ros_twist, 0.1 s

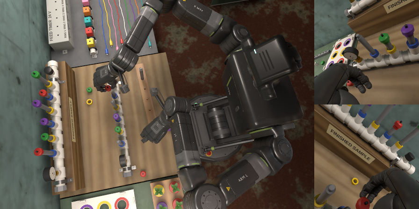R 607 -157 151, 0 0 -100, 100 -2 0, 18, tips 15 30 124, 23 63 125, 5 63 125, -10 42 57, -22 40 52. L 456 61 111, 0 0 -100, -86 -50 0, 40, tips 15 -19 124, 24 -74 125, 6 -75 126, -10 -40 66, -21 -39 59. Base. Camera 464 193 991, -6 -27 -96, -98 19 0

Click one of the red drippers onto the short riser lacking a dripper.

right_twist: {linear: {x: -0.015, y: 0.023, z: -0.019}, angular: {x: 0.00, y: 0.00, z: 0.00}}
right_gripper: {position: 0.004}
right_thumb: {thumb_x: 0.000, thumb_y: 0.000, thumb_z: 0.000}
right_index: {index_x: 0.000, index_y: 0.000, index_z: 0.000}
right_middle: {middle_x: 0.000, middle_y: 0.000, middle_z: 0.000}
right_ring: {ring_x: 0.000, ring_y: 0.000, ring_z: 0.000}
right_little: {little_x: 0.000, little_y: 0.000, little_z: 0.000}
left_twist: {linear: {x: 0.000, y: 0.000, z: 0.000}, angular: {x: 0.00, y: 0.00, z: 0.00}}
left_gripper: {position: 0.040}
left_thumb: {thumb_x: 0.000, thumb_y: 0.000, thumb_z: 0.000}
left_index: {index_x: 0.000, index_y: 0.000, index_z: 0.000}
left_middle: {middle_x: 0.000, middle_y: 0.000, middle_z: 0.000}
left_ring: {ring_x: 0.000, ring_y: 0.000, ring_z: 0.000}
left_little: {little_x: 0.000, little_y: 0.000, little_z: 0.000}
cmd_vel: {linear: {x: 0.000, y: 0.000}, angular: {z: 0.00}}
